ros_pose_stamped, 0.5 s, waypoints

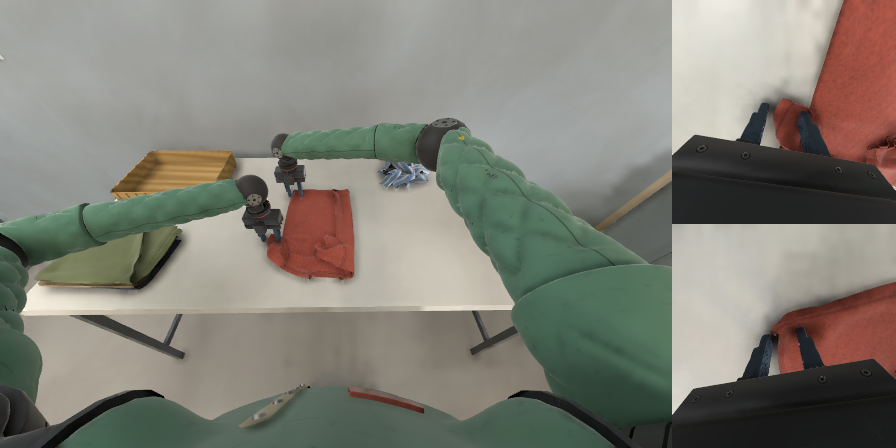R 850 172 814, 0 -5 -100, 1 -100 5, 35. L 617 226 813, 0 -5 -100, -5 -100 5, 42. Base. Head 0 48. Camera 142 5 1422, 66 0 -75, 0 -100 0
right_pose: {position: {x: 0.8503, y: 0.1720, z: 0.8140}, orientation: {x: 1.000, y: 0.003, z: 0.002, w: 0.026}}
right_gripper: {position: 0.0350}
left_pose: {position: {x: 0.6169, y: 0.2263, z: 0.8134}, orientation: {x: 0.999, y: -0.026, z: -0.001, w: 0.023}}
left_gripper: {position: 0.0420}
base: {forward: 0.0000, left: 0.0000, turn_left: 0.000}
head: {pan: 0.001, tilt: 0.836}

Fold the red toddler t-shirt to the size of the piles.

right_pose: {position: {x: 0.8505, y: 0.1644, z: 0.8108}, orientation: {x: 1.000, y: 0.003, z: 0.002, w: 0.024}}
right_gripper: {position: 0.0113}
left_pose: {position: {x: 0.6168, y: 0.2169, z: 0.8109}, orientation: {x: 0.999, y: -0.026, z: -0.001, w: 0.026}}
left_gripper: {position: 0.0114}
head: {pan: 0.001, tilt: 0.835}
